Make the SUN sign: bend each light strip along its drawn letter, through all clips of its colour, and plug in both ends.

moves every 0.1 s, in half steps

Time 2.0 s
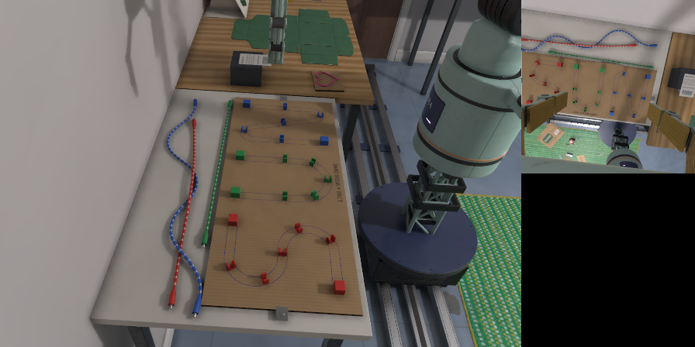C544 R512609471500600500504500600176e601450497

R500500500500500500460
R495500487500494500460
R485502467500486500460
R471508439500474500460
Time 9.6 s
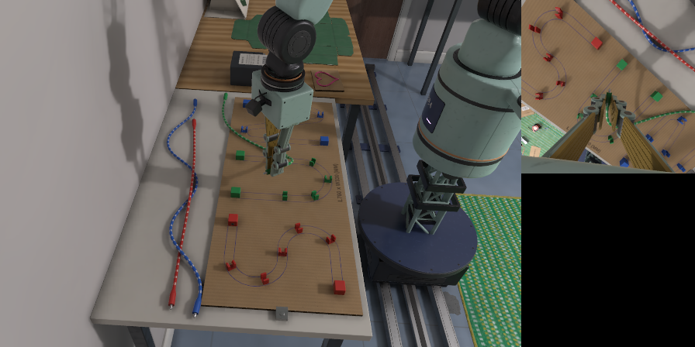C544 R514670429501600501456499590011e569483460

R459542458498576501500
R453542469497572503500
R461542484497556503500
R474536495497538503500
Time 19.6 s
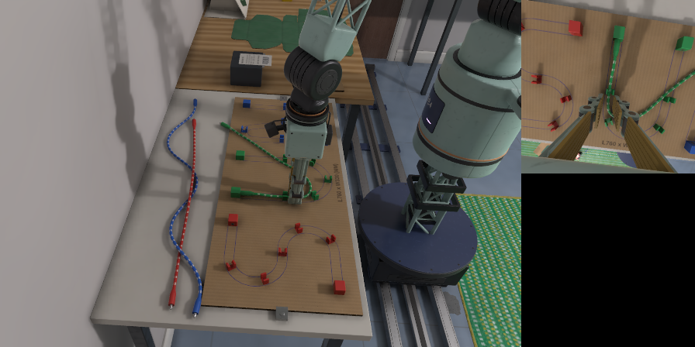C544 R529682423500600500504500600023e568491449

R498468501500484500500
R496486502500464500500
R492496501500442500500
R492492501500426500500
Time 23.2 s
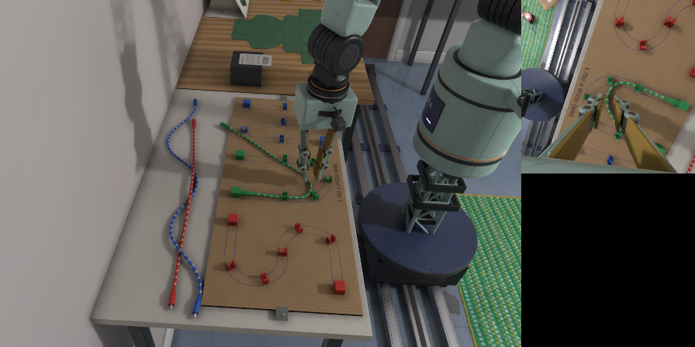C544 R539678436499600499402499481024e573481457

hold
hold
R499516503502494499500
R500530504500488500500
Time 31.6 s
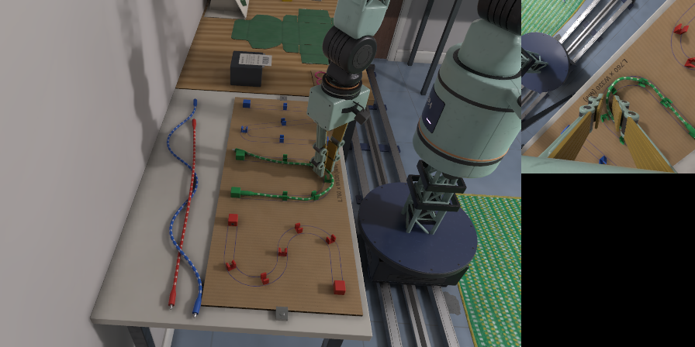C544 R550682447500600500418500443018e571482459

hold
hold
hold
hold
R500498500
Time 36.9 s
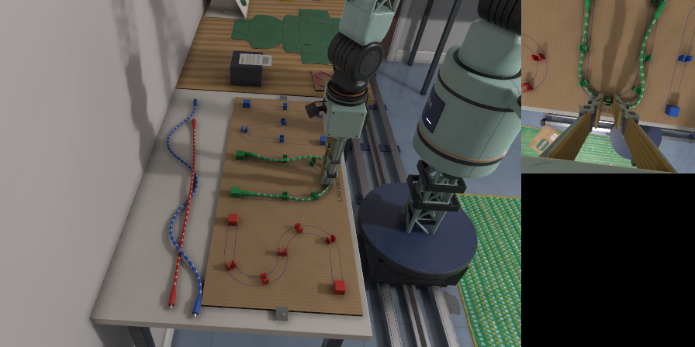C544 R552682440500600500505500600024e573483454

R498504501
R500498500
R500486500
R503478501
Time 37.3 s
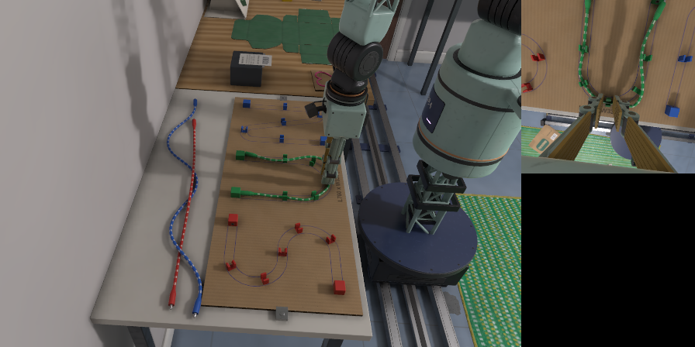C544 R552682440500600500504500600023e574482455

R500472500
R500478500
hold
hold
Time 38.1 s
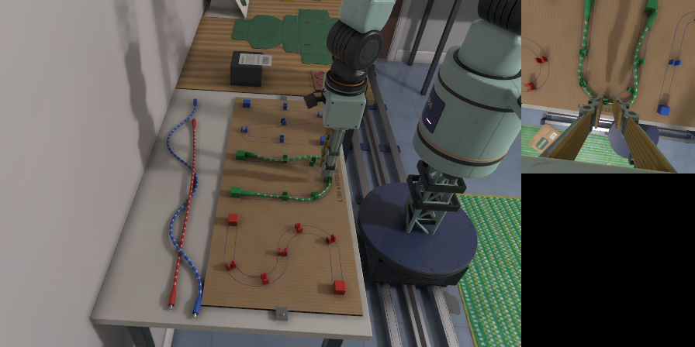C544 R550677443500600500503500600024e576478459

R457490574500494500500
R459498569502494499500
R469504551502496499500
R485506526503498501500
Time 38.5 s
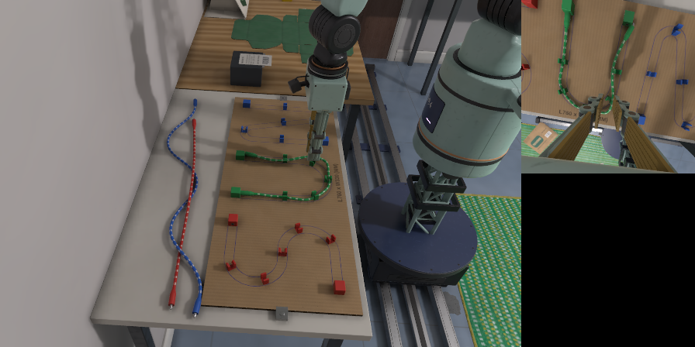C544 R542676456501600499500501600024e570478471

R496502510
hold
hold
R489500500500490500500
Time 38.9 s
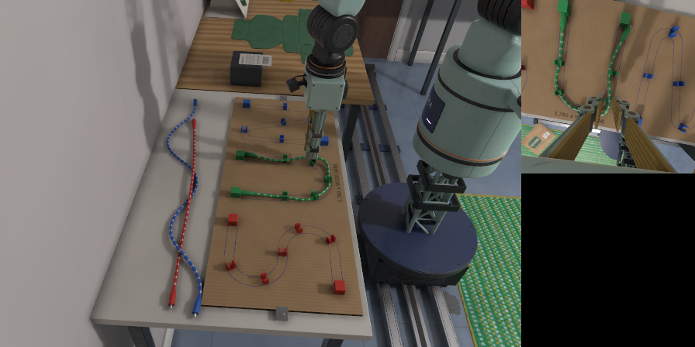C544 R541676458500600500499500600024e570478471

R478500498500480500500
R471502499500476500500
R473502498500478500500
R482512499501486502500
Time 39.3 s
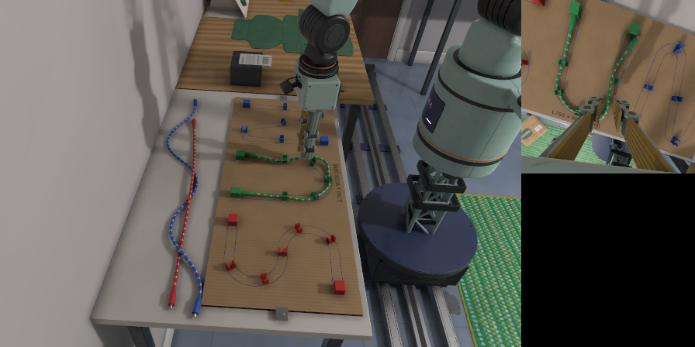C544 R537676457500600500486500599024e568479472

R493520499
R499524498
R500518500
R500512500
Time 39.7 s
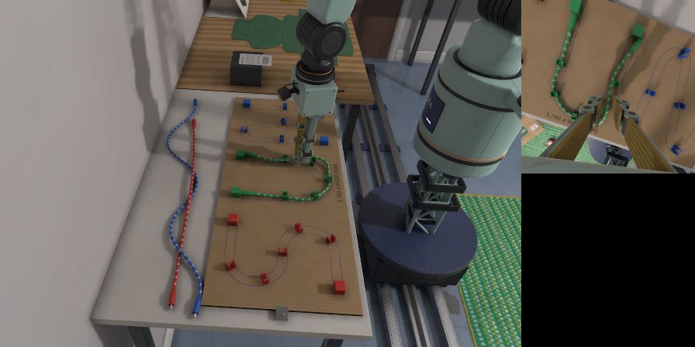C544 R535681457500600500482500598023e565483470

R500506500500500500477
hold
hold
hold
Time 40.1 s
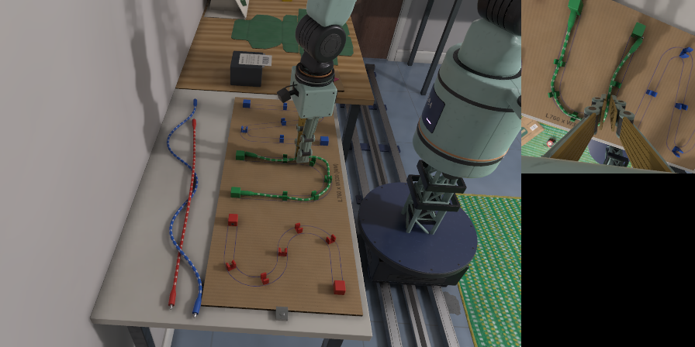C544 R535681457500600500482500598006e564483470

hold
hold
hold
R500494500
R501488502500502500500
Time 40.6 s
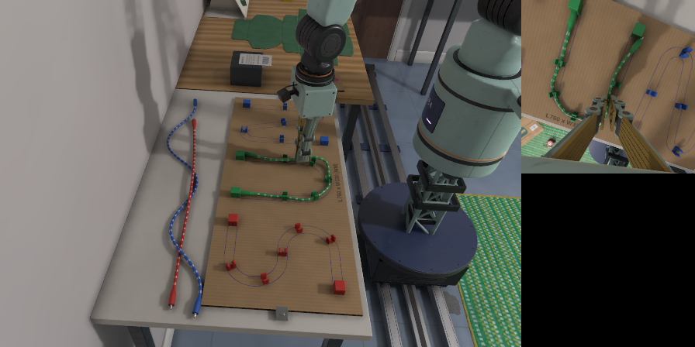C544 R535681457500600500482500598006e565483470

R502488504500514500500
R502496504500528500500
R502500506500544500500
R502500510500558500500
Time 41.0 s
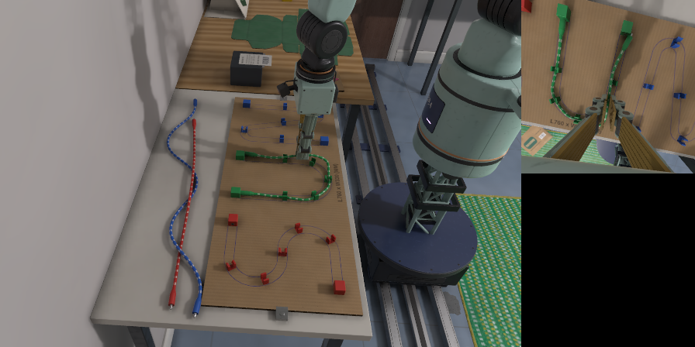C544 R536680458500600500501500600006e566482471

R503500512500564500500
R502500510499562498500
R501500508500552500500
R501502508500538500500
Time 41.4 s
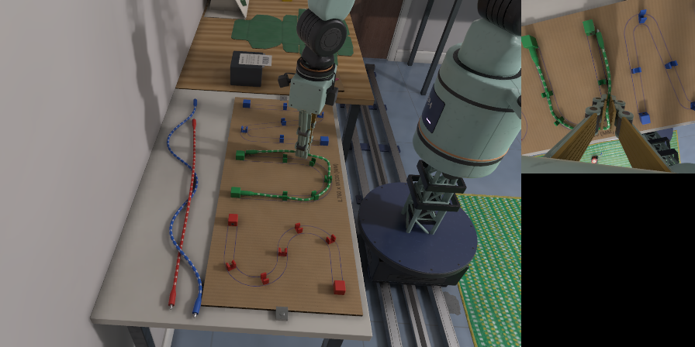C544 R536680460500600500539500592006e565481473

R502512504500520500500
R501522502500508500500
R499526498
R500522500
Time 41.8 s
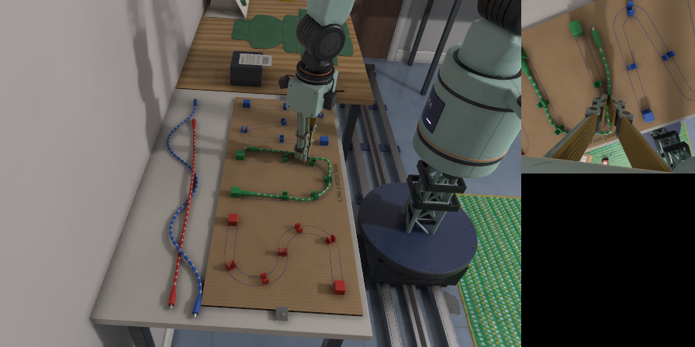C544 R536683461500600500551500586006e562484472

R496514502
R493506505
R485502510
R481502512
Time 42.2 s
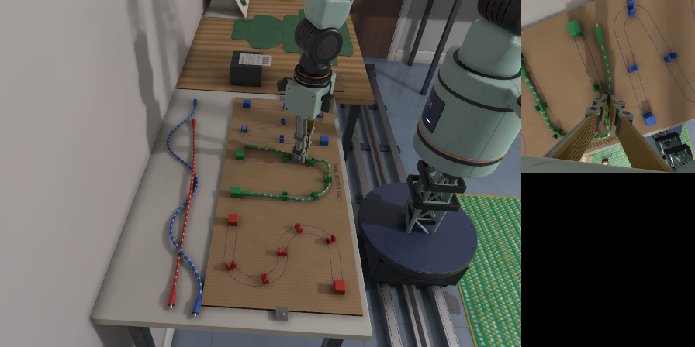C544 R534685462500600500551500586006e561486473

R485502510
hold
hold
hold
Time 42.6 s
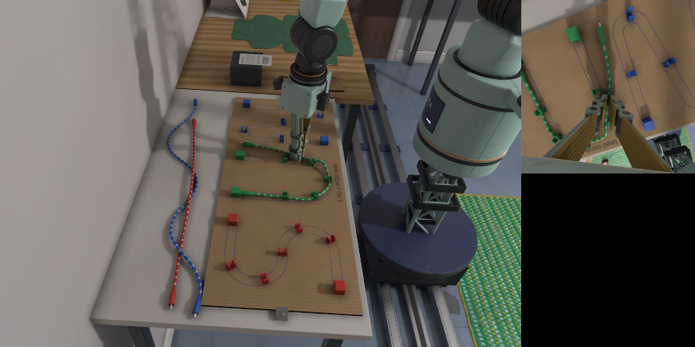C544 R533685463500600500551500586006e560486474

hold
hold
hold
R500500500500500500514
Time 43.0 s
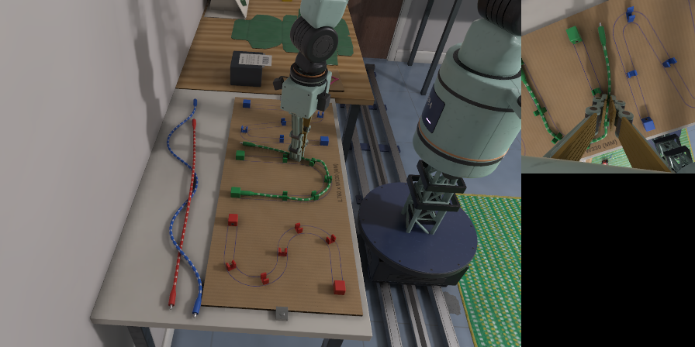C544 R533685463500600500551500586006e560486474

hold
hold
hold
hold
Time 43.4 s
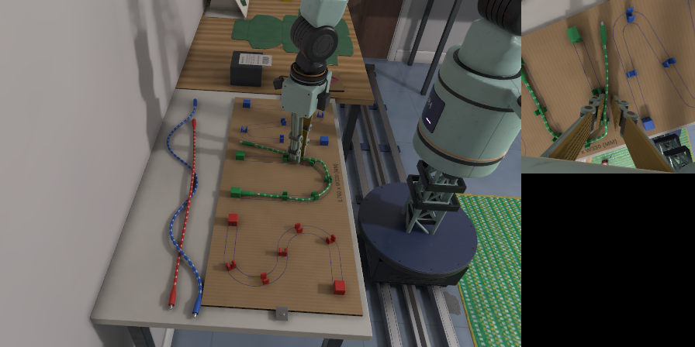C544 R533685463500600500551500586020e560486474

hold
R500500500500500500503
R500482500
R500464500500498500500
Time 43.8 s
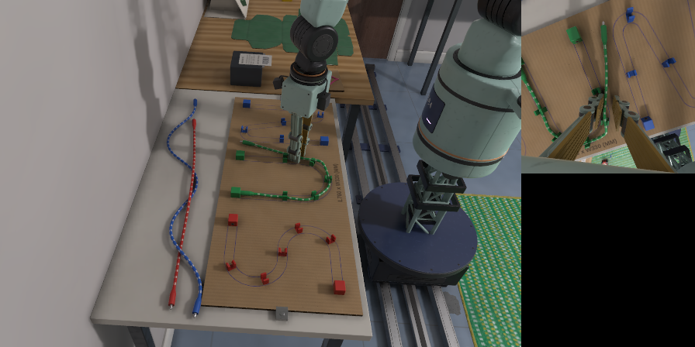C544 R533684463500600500551500586023e561485474

R503464497500484500500
R508482493500464500500
R513496490502440499500
R520494490500422500503
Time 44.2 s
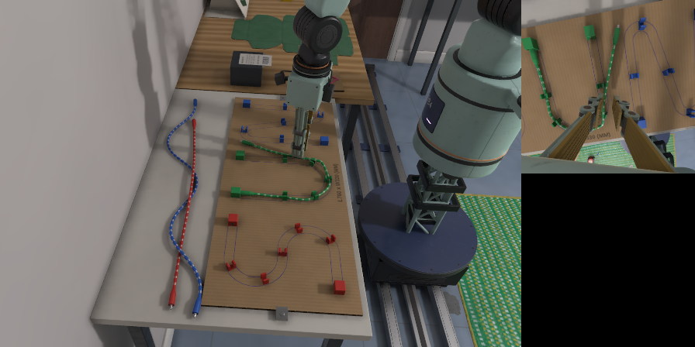C544 R534679462500600500535500594023e565481474

R521494487500414500500
R523494486500412500500
R523496486500412500500
R521498489499414498500
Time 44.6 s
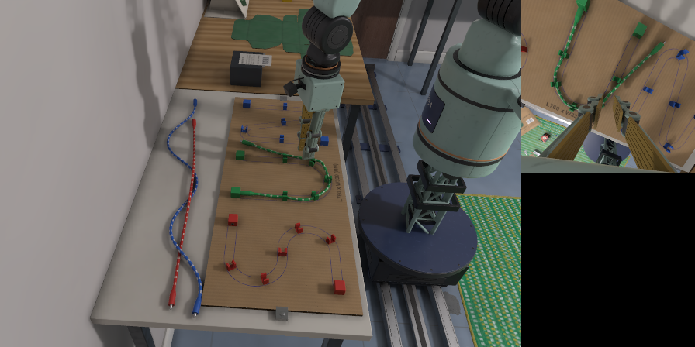C544 R539678459499600500467500594026e568479472

R521502487501414497500
R521504487502416499500
R517504489500430500500
R513506495499450498500
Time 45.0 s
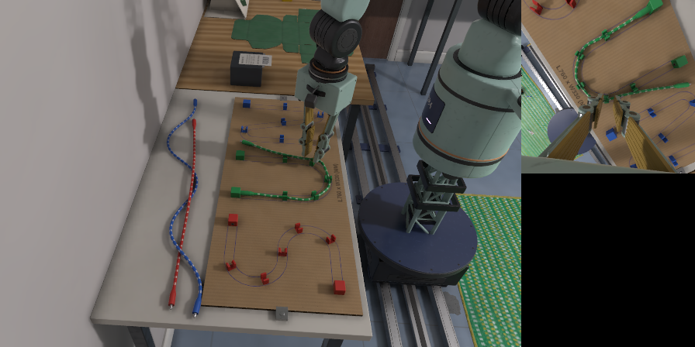C544 R543678457499600500421499561026e569479469

R506514498499474498500
R504522498500490500500
R500524500
R500520500
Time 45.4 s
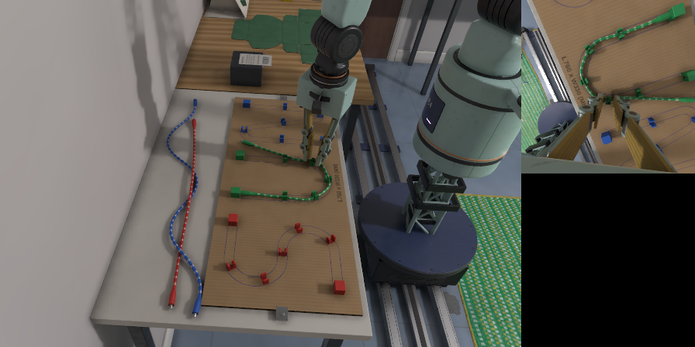C544 R544681456500600500414500550026e567481467

R500518500
R500514500499502498497
R500508500500500500508
R500500500500500500500
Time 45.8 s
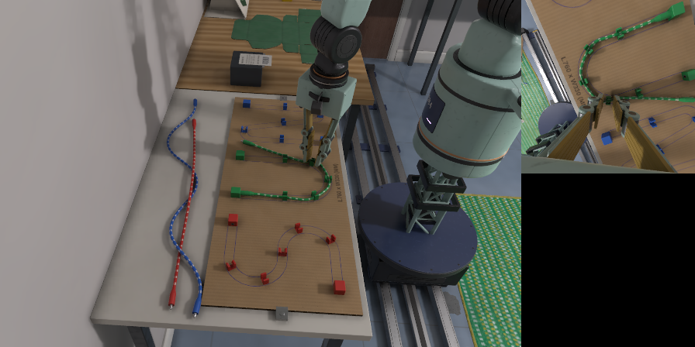C544 R543681456500600500414500551024e567482468

R500488500
R498478501
R500480500
R500490500
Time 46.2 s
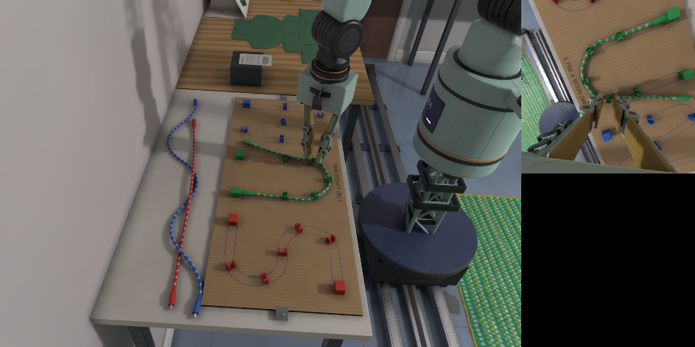C544 R543678456500600500414500551025e570479469

hold
hold
R496498502500518500500
R490498502500540500500
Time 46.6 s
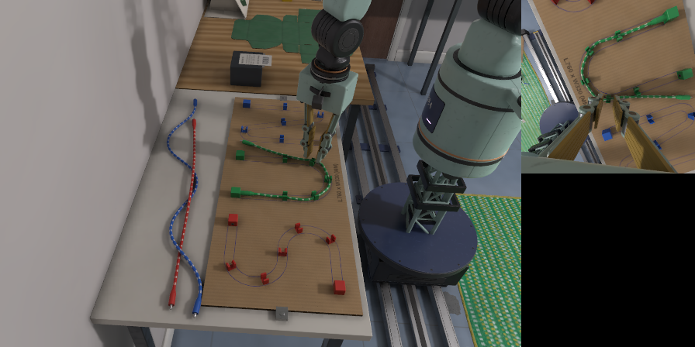C544 R543678456500600500416500554025e570479469

R484496504500564500500
R483498505500580500500
R481498506500588500500
R481498506500588500500
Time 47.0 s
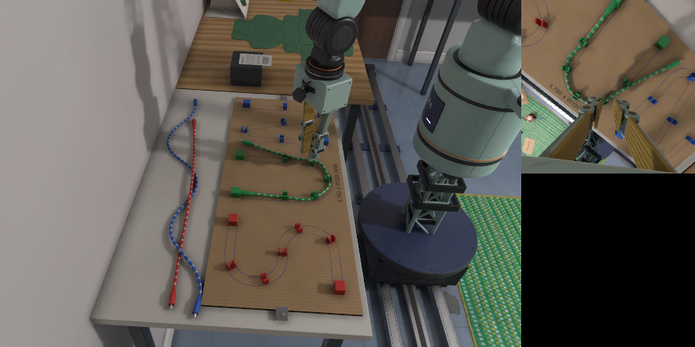C544 R540677457500600500455500589025e569479471

R481500506500586500500
R480502504500584500500
R482504503500578500500
R488506503500562500500
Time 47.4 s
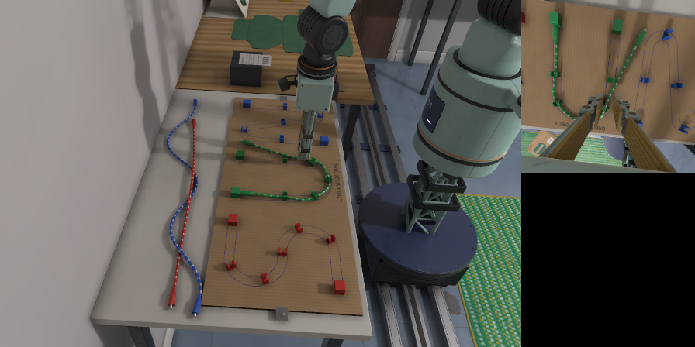C544 R536677458501600500514500599025e567480472

R493504503501542502500
hold
hold
hold
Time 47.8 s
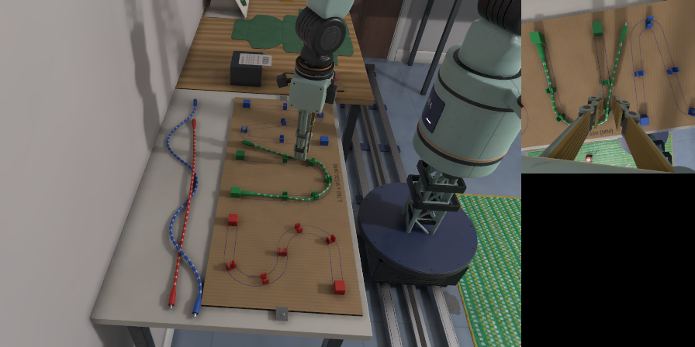C544 R535678459500600500532500595025e566480472

hold
R506502498499500498500
R510506498498498496500
R508516499498498494500
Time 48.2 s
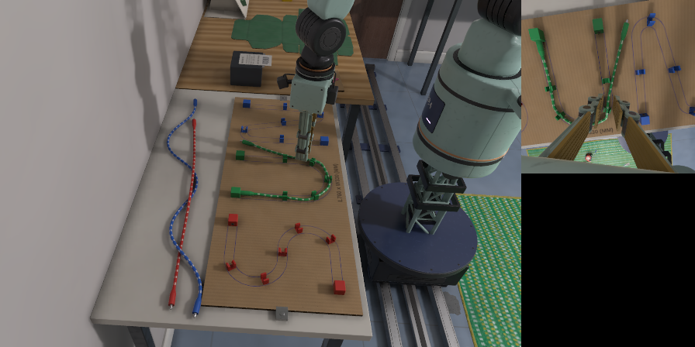C544 R536679458502600500531500595025e566481472

R504522498498500494500
R500524500497500493500
R500520500498500494500
R498512501498500496500
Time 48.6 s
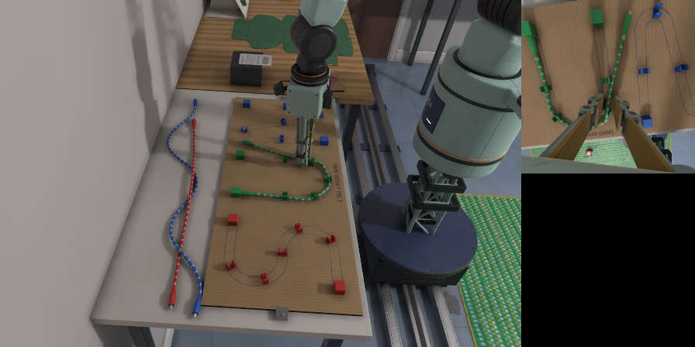C544 R536683458506600499531500595025e562485472

R500506500
hold
R500502500500500500475
hold
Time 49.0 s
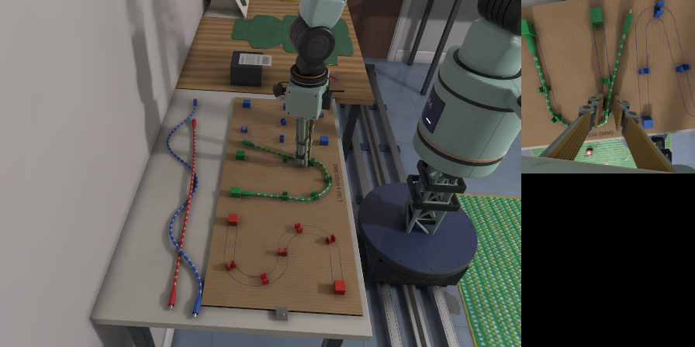C544 R536684458506600498531500595025e561486472

R500500500
hold
hold
hold
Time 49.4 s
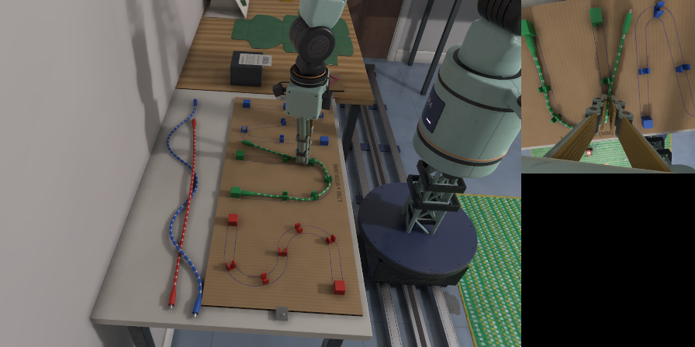C544 R536684459506600498531500595006e561486472

R500498500
R502486499501500508500
R502476499503502514500
R503478501505508511500
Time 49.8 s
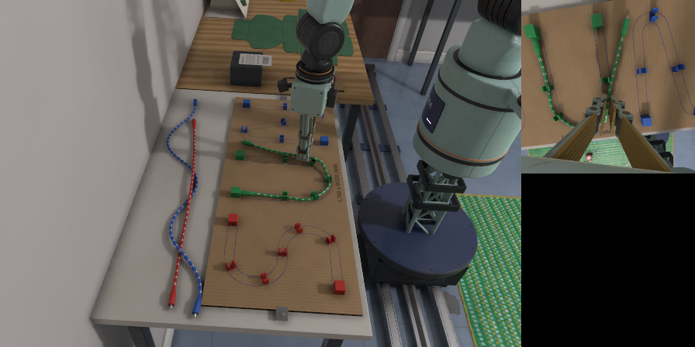C544 R537680458500600499532501595006e564483472

R500492504502514504500
R501502508501518497500
R501502508499518498500
R502508504500512500500
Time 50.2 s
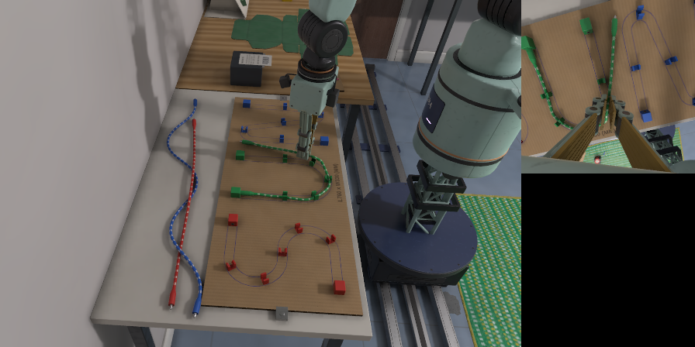C544 R537680460500600500543500590006e565482472

R501518502
R500522500
R500522500
R502512499500502500500
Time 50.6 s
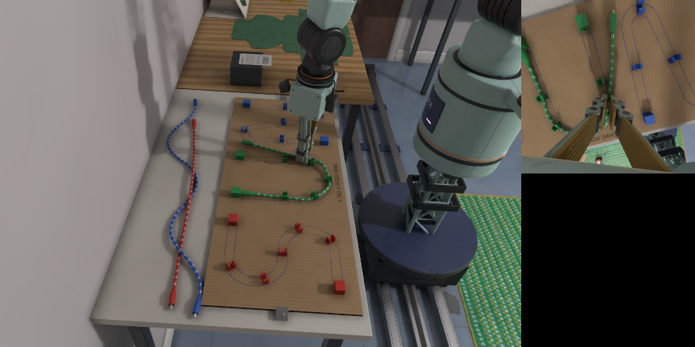C544 R537685460500600500544500590006e562485471

R504506500501506502500
R506502500501510502500
R508502499500512500500
R506500498500508500500
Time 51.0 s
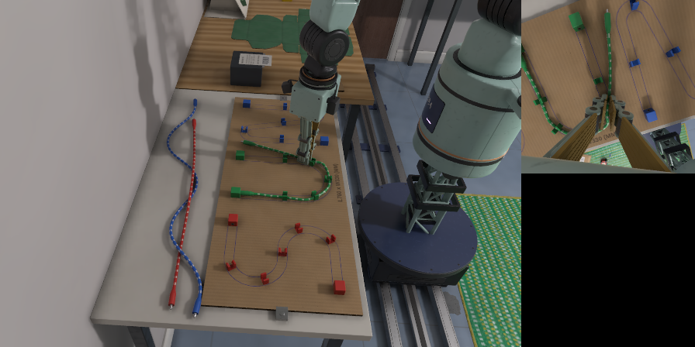C544 R538685460500600500550500586006e562485470

R502500499500504500500
hold
hold
R500500500499500498514
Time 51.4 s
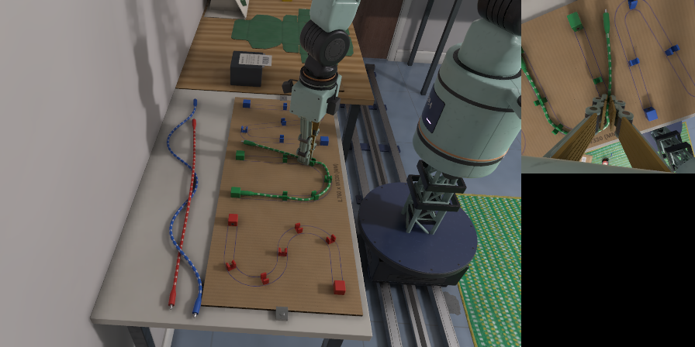C544 R538685459500600500551500586006e562485470

hold
hold
hold
hold
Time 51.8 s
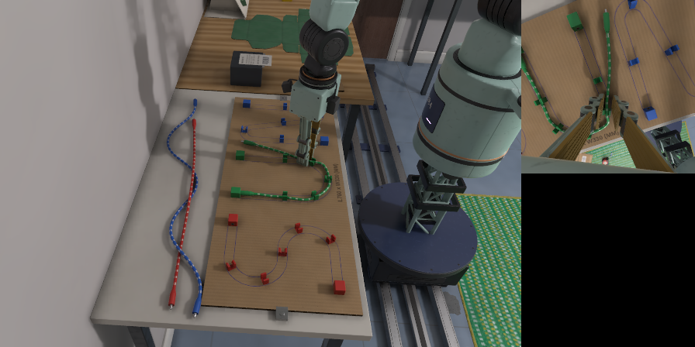C544 R538685460500600500551500586020e562485470

hold
R500500500500500500503
R500482500
R500464500500496500500
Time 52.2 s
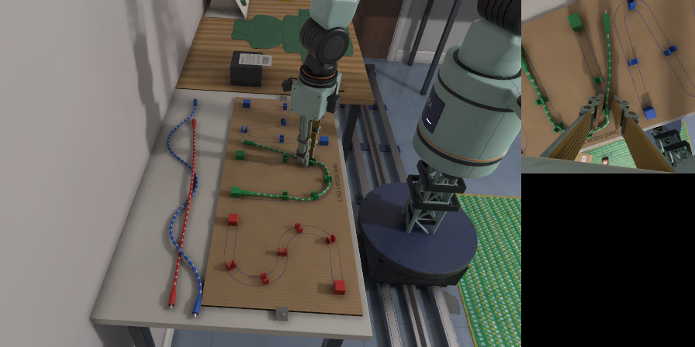C544 R538684460500600500551500586023e563484471

R501464497500482500500
R505482496500464500500
R507496495500440500500
R509494496500424500503
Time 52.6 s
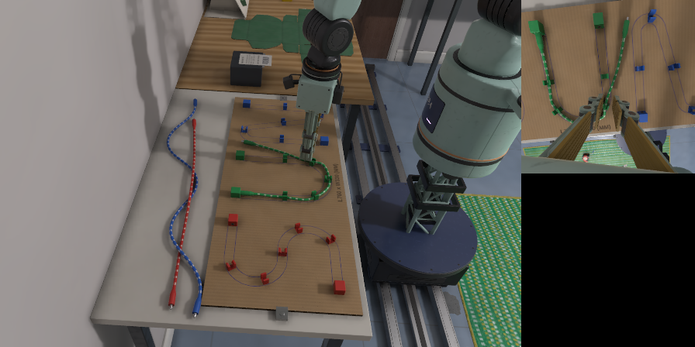C544 R539679459500600500521500598023e567480471

R509494494500414500503
R510494494500412500503
R512496493500412500503
R512498493500414500500
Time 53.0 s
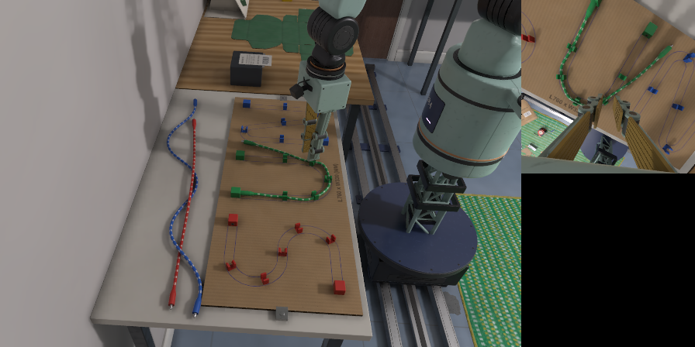C544 R541677458500600500460500592026e569479471

R512502493502414499500
R510504494502416499500
R509506494500430500500
R506508498499450498500
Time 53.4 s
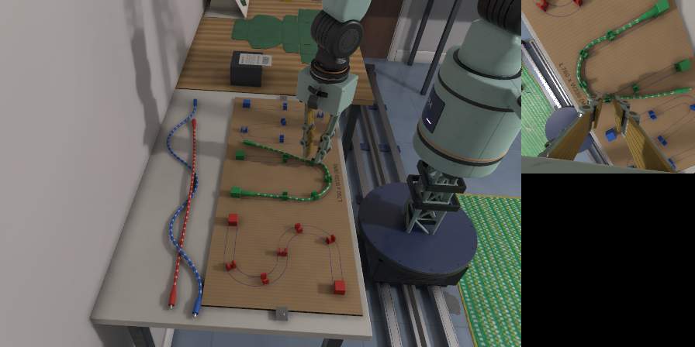C544 R543678456500600500418500557026e569479469

R502514499499472498500
R500520500500490500500
R500524500
R500520500
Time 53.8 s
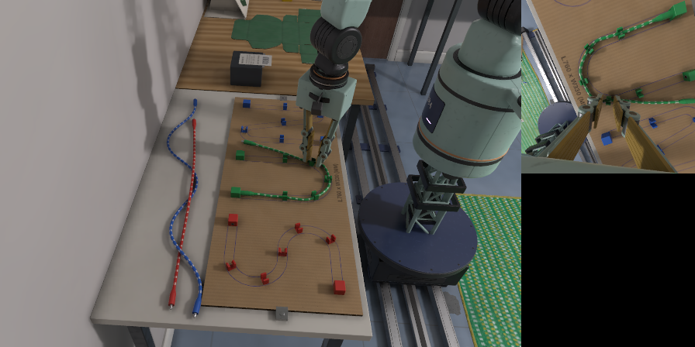C544 R544682456500600500414500551026e567482467

R500514500
R500504500
R500498500500500500497
R500486500
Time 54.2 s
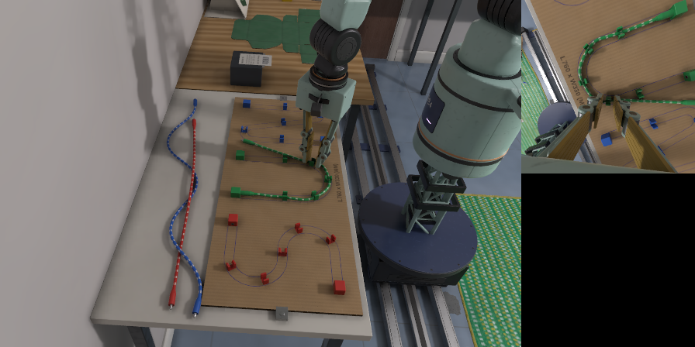C544 R543682456500600500414500551026e566483467

R500476500
R500470500
R500478500
hold
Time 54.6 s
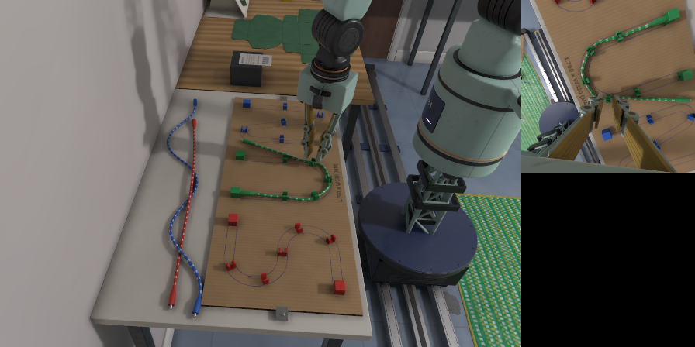C544 R544678456500600500414500551023e570479469

hold
hold
R500500500500500500503
hold
hold
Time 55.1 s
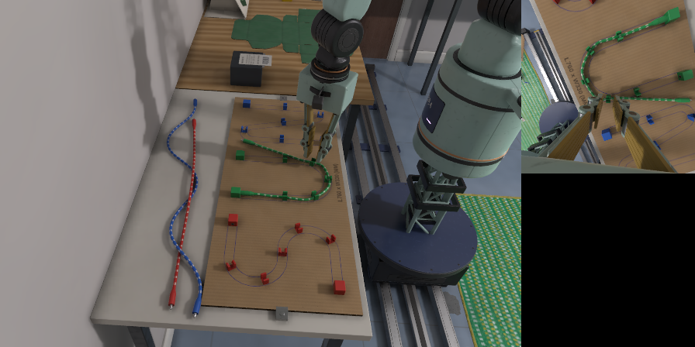C544 R544678456500600500414500551026e570479469

hold
R489500505500516500500
R478498509500536500500
R466498516500558500500
